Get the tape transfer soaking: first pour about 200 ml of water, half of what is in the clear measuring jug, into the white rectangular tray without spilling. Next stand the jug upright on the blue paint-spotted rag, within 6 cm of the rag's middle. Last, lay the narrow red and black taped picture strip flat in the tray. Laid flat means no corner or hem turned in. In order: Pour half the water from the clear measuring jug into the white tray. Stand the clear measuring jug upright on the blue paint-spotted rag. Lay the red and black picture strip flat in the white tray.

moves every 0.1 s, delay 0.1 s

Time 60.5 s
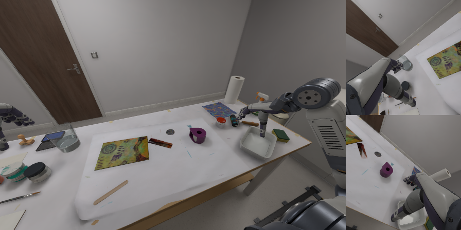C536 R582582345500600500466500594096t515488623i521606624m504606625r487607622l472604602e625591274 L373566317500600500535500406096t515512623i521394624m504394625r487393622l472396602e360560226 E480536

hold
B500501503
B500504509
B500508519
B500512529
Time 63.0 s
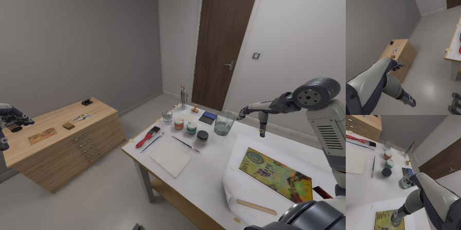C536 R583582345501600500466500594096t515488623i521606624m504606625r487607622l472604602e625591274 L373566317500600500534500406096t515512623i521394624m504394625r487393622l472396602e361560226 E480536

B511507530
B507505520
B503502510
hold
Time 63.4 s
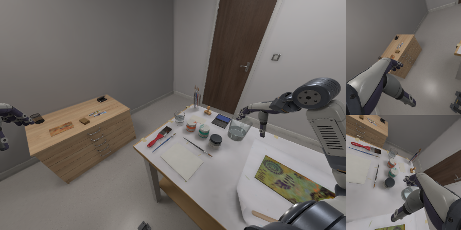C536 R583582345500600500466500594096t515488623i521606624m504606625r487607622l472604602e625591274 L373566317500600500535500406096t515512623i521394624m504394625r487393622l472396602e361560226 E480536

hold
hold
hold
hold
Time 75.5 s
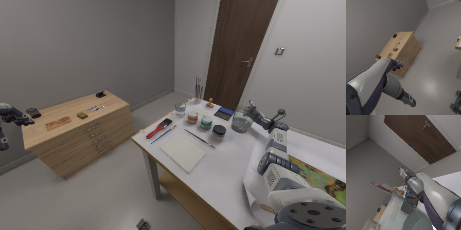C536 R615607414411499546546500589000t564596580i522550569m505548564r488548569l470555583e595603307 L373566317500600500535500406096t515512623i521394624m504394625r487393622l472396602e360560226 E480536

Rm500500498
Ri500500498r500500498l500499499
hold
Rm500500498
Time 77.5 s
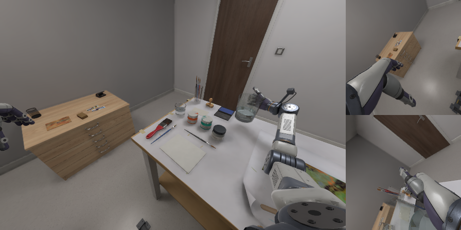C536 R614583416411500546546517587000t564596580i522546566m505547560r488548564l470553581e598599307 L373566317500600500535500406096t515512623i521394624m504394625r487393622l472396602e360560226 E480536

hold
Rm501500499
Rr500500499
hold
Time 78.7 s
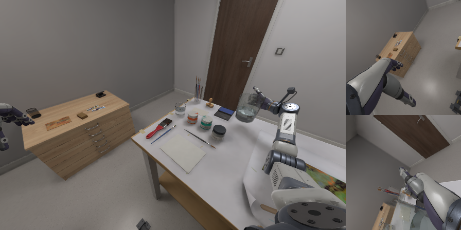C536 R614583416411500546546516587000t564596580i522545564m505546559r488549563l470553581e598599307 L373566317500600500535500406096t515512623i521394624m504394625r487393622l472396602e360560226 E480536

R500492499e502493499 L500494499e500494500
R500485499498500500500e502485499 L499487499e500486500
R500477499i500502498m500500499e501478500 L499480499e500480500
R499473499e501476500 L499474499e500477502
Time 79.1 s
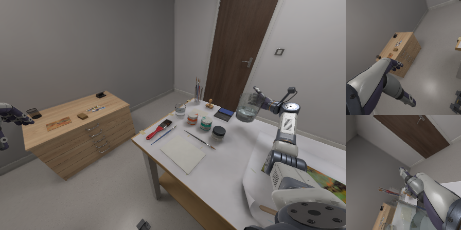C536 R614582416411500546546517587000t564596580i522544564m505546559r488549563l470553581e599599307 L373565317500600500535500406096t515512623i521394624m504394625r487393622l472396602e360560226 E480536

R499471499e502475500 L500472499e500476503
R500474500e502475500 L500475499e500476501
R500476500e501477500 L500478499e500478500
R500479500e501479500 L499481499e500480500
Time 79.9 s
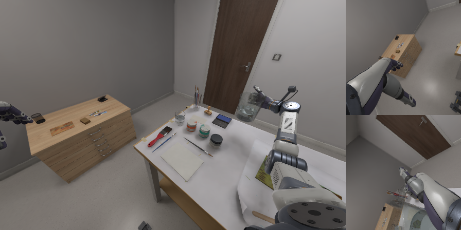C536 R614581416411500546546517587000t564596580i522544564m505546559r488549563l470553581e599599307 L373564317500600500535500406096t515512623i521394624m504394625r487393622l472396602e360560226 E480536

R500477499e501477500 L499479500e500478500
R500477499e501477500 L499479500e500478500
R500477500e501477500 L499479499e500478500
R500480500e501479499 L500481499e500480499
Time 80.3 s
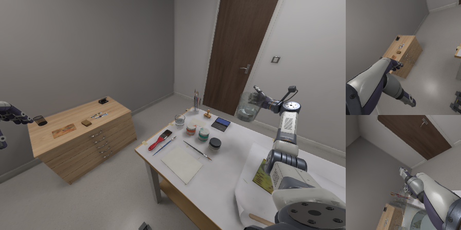C536 R614581416411500546546517587000t564596580i522544564m505546559r488549563l470553581e599599307 L373564317500600500535500406096t515512623i521394624m504394625r487393622l472396602e360560226 E480536

R500486499e500482499 L500487499e500484497
Re500490499
hold
Rr500500499
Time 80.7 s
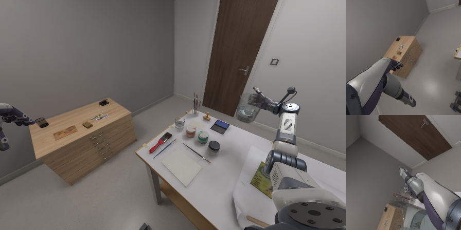C536 R614583416411500546546517587000t564596580i522544564m505546559r488549563l470553581e599599307 L373566317500600500535500406096t515512623i521394624m504394625r487393622l472396602e360561226 E480536

hold
hold
hold
B498499500
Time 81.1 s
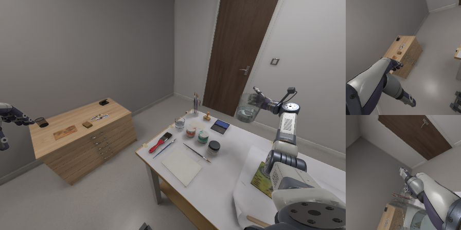C536 R614582416411500546546517587000t564596580i522544564m505546559r488549562l470553581e599599307 L373566317500600500535500406096t515512623i521394624m504394625r487393622l472396602e360560226 E480536

B495497498
B489494497
B483491495
B477487493
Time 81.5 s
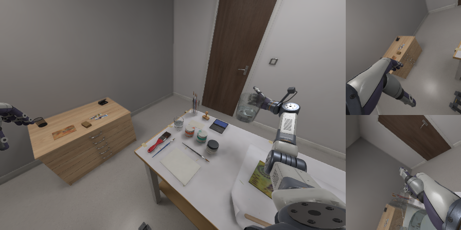C536 R614583416411501546546517587000t564596580i522544564m505546559r488549562l470553581e599599306 L373566317500600500534500406096t515512623i521394624m504394625r487393622l472396602e361560225 E480536

B472484491
B467481490
B462478489
B458475488
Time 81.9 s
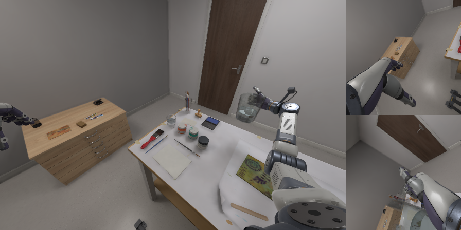C536 R614582416411500546546517587000t564596580i522544564m505546559r488548562l470553581e599599307 L373566317500600500534500406096t515512623i521394624m504394625r487393622l472396602e360560226 E480536

B454472486
B450469485
B447467484
B444464483
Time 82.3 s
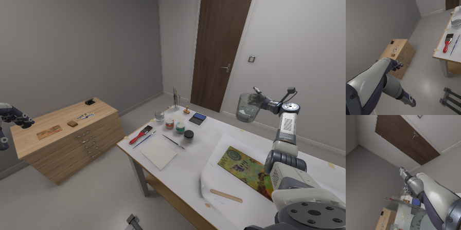C536 R614582416411500546546517587000t564596580i522544564m505546559r488548562l470553581e595599309 L373566317500600500534500406096t515512623i521394624m504394625r487393622l472396602e357560227 E480536

L500499498 B442462482
B439459481
R500498499 B439457481
B438455481
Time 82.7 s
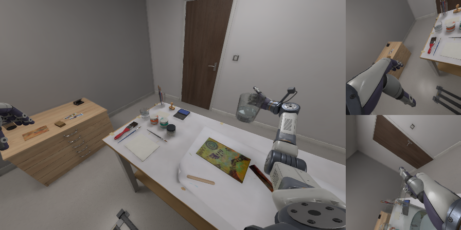C536 R614582416411500546546517587000t564596580i522544564m505546559r488548562l470553581e599599307 L373566317500600500534500406096t515512623i521394624m504394625r487393622l472396602e360560226 E480536

B437453480
B438453480
B440453480
B441452480
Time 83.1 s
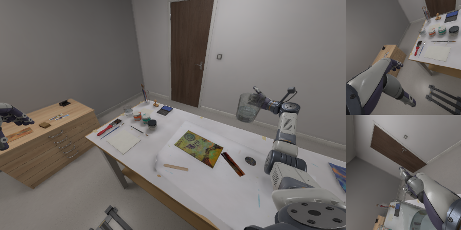C536 R614582416411500546546517587000t564596580i522544564m505546559r488548562l470553581e594599310 L373565317500600500535500406096t515512623i521394624m504394625r487393622l472396602e356560227 E480536

B441451480
B444452481
B447452482
B450454483
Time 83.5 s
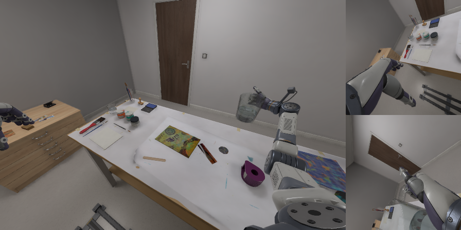C536 R614582416411500546546517587000t564596580i522544564m505546559r488548562l470553581e598599307 L373565317500600500535500406096t515512623i521394624m504394625r487393622l472396602e360560226 E480536

B452457484
B456459484
B461461485
B464463487
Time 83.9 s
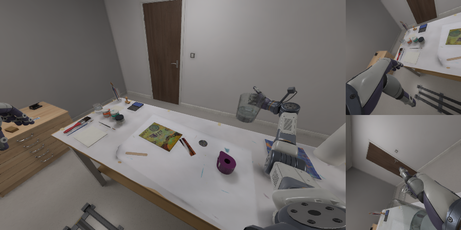C536 R614582416411500546546517587000t564596580i522544564m505546559r488548562l470553581e599599307 L373565317500600500535500406096t515512623i521394624m504394625r487393622l472396602e360560226 E480536

B467467489
B472471490
B476474490
B480479492
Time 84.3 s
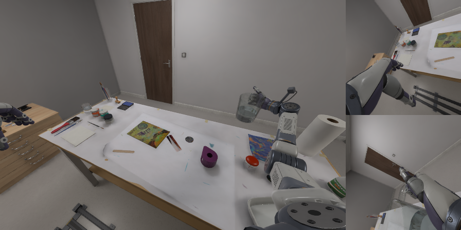C536 R614582416411500546546517587000t564596580i522544564m505546559r488548562l470553581e598599307 L373565317500600500535500406096t515512623i521394624m504394625r487393622l472396602e359560226 E480536

B484484494
B489488496
B494492498
hold
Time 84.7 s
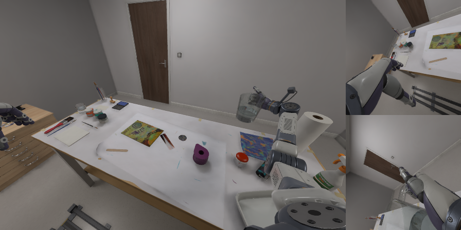C536 R614582416411500546546517587000t564596580i522544564m505546559r488548562l470553581e598599307 L373565317500600500535500406096t515512623i521394624m504394625r487393622l472396602e359560226 E480536

hold
hold
hold
hold
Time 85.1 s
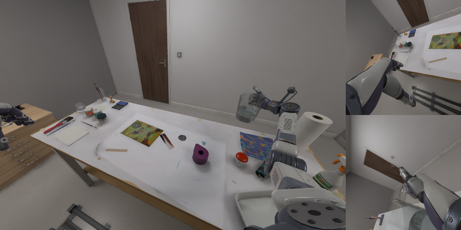C536 R614582416411500546546517587000t564596580i522544564m505546559r488548562l470553581e599599307 L373566317500600500535500406096t515512623i521394624m504394625r487393622l472396602e361560226 E480536

hold
hold
hold
hold
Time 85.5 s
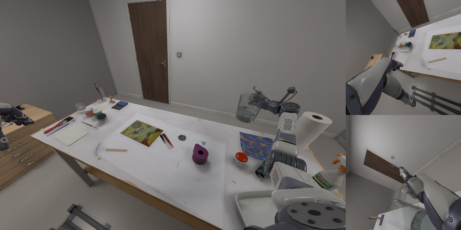C536 R614582416411500546546517587000t564596580i522544564m505546559r488548562l470553581e598599307 L373566317500600500535500406096t515512623i521394624m504394625r487393622l472396602e360560226 E480536

hold
hold
E488501
E462505
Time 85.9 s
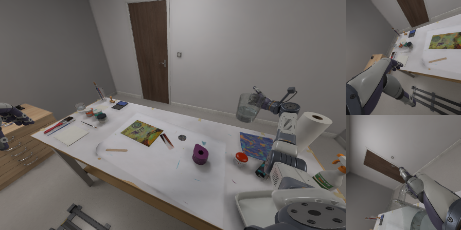C536 R613582417411500546545517588000t564596580i522544564m505546559r488548562l470553581e598599308 L372566316500600500535500406096t515512623i521394624m504394625r487393622l472396602e360560225 E480536

E428509
E399512
E385513
E393512
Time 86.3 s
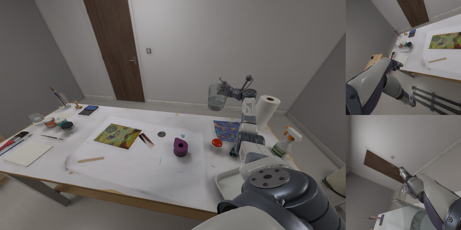C538 R543581444401500513513517598000t564596580i522544564m505546559r488548562l470553581e566598337 L350565269500600500564500424096t515512623i521394624m504394625r487393622l472396602e369559179 E460538

E420509
hold
hold
hold
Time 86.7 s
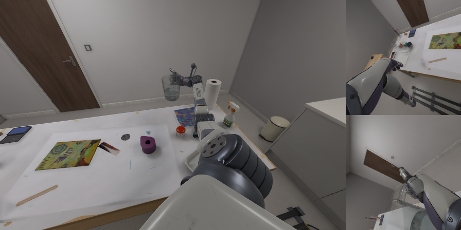C540 R483581449401500486486517598000t564596580i522544564m505546559r488548562l470553581e534598351 L345564228500600500583500444096t515512623i521394624m504394625r487393622l472396602e387559146 E444540

hold
hold
hold
hold
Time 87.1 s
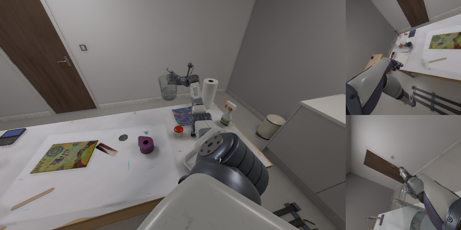C540 R481581448401500485486517597000t564596580i522544564m505546559r488548562l470553581e533598351 L345564227500600500583500444096t515512623i521394624m504394625r487393622l472396602e388559145 E444540

R502499497
R505500495500501499500
R510501491501502498500
R514502488502502498500
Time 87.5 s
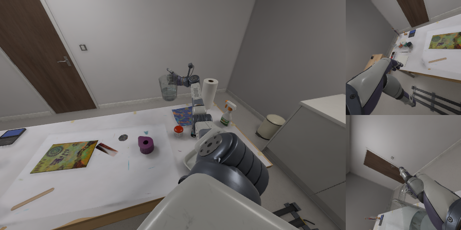C540 R484581446401502487488515598000t564596580i522544564m505546559r488548562l470553581e535600349 L345564227500600500583500444096t515512623i521394624m504394625r487393622l472396602e388559145 E444540

R520503484502503498500
R525504480503503498500
R531505475505504497500
R535507471506505497500
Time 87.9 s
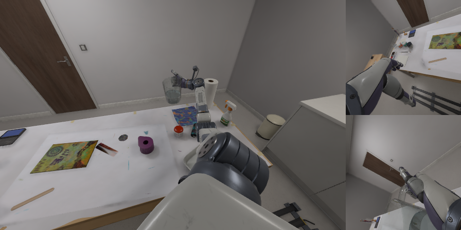C540 R493583440400504492492510599000t564596580i522544564m505546559r488548562l470553581e541609342 L345564227500600500583500444096t515512623i521394624m504394625r487393622l472396602e388559145 E444540

R538508469506506497500
R540508467507506497500
R540508467507506497500
R540509467507505496500
